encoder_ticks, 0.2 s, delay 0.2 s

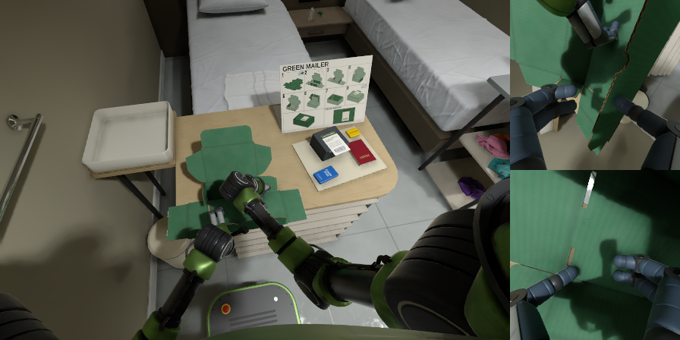R joints -30 6 87 -41 -94 -86, 481 -73 4, 5 0 -100, -42 91 -2, 45, tips 0 -31 130, 12 31 130, -12 31 131. L joints -40 -21 120 -2 -88 47, 395 54 75, 77 1 -64, -63 -18 -76, 48, tips 0 34 129, 12 -31 131, -12 -31 131. Torso joints 693. Base. Head -10 58. Camera 96 -11 864, 52 -9 -85, -17 -98 0
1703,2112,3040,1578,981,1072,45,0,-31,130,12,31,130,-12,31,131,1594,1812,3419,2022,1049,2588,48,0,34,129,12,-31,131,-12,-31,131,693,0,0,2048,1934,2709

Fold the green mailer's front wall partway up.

1701,2107,3023,1579,999,1083,49,0,-30,131,12,39,136,-12,32,131,1628,1844,3390,2031,1043,2557,41,0,28,127,12,-31,130,-12,-31,130,692,0,0,2048,1936,2709
